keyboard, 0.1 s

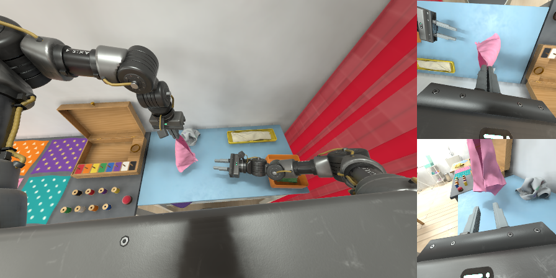R 41 682 284, -95 26 17, 18 0 98, 29. L -134 472 323, 10 100 1, -99 10 10, 2. Base. Head -5 57. Camera 836, 0 84 54, 100 0 0

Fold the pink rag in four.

R> a4 f2 w3 q2 j1 L> z2
